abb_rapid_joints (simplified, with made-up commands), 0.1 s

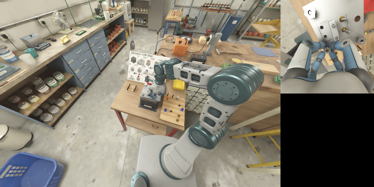R joints 42 -85 9 112 0 60 118, 431 123 174, 0 0 -100, 26 -97 0, 24, tips 0 -21 158, 21 0 157, 0 22 157, -22 0 157. Torso joints 580. Base. Camera 13 175 748, 60 10 -80, 16 -99 0
MoveAbsJ [41.7,-85.2,8.7,111.7,0.1,59.5,118.2], v10, fine, tool0;
g_MoveTo 24.0;
Set_thumb [0.0,-20.9,157.6];
Set_index [21.4,0.0,157.3];
Set_middle [0.0,22.1,157.3];
Set_ring [-22.0,0.0,157.1];
Set_torso [580.0];
Set_base [0.0,0.0,0.0];

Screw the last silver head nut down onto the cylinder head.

g_MoveTo 19.1;
Set_thumb [0.0,-19.9,157.6];
Set_index [16.4,0.0,157.3];
Set_middle [0.0,19.9,157.4];
Set_ring [-17.6,0.0,157.1];
Set_base [0.1,0.0,0.0];
